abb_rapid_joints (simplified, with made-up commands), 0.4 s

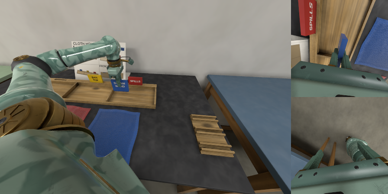R joints 83 117 -59 127 -115 120 -118, 265 -491 178, -1 0 -100, -100 -2 1, 110. L joints 113 92 -97 106 130 -115 1, 396 511 112, 2 -1 -100, -78 -63 -1, 11. Torso joints 257. Base. Head 45 43. Camera 160 58 457, 52 51 -68, 70 -71 0
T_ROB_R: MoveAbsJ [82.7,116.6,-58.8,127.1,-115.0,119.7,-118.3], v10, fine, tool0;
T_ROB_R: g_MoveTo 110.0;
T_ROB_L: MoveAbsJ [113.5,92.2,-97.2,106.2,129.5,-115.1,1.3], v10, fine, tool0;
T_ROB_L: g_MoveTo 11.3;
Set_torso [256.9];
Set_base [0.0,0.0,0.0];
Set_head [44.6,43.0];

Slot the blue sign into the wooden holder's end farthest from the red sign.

T_ROB_R: MoveAbsJ [82.6,116.6,-58.7,127.1,-115.0,119.8,-118.3], v10, fine, tool0;
T_ROB_L: MoveAbsJ [119.6,98.7,-101.0,96.8,128.9,-119.2,-12.2], v300, fine, tool0;
T_ROB_L: g_MoveTo 0.0;
Set_base [0.2,-0.1,0.0];
Set_head [44.5,43.0];
